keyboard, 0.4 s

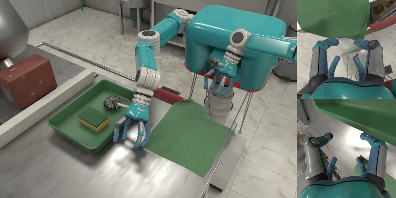R -62 636 524, -27 72 -64, 85 49 19, 86, tips 0 -50 123, 50 0 123, 0 50 123, -49 0 123. L 260 618 771, -39 88 -29, -92 -34 20, 55, tips 0 34 123, 33 0 124, 0 -35 123, -35 0 123. Camera 672, 0 65 76, 100 0 0

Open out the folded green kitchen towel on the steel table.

R> z2 index 1 0 -1 L> a13 r31 s50 k4 q5 j4 z2
